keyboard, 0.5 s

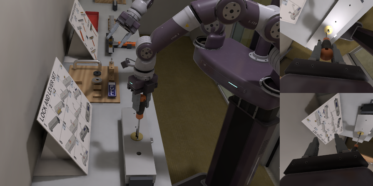R -63 540 1182, -53 66 -53, 82 55 -13, 52. L 57 634 858, 1 100 -1, 82 0 58, 33. Base. Camera 879, 5 56 83, 100 -8 0

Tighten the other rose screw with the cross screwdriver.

L> f5 q2 x10
